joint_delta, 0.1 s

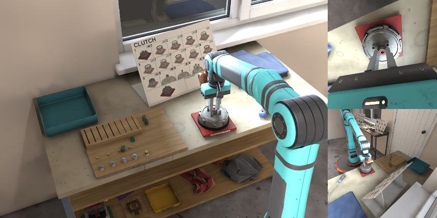R joints 27 2 109 0 69 -2, 590 -274 90, 0 0 -100, 43 90 0, 20. Camera -161 671 1103, 57 -50 -65, -68 -74 -2

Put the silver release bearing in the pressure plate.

R499502505500493501480
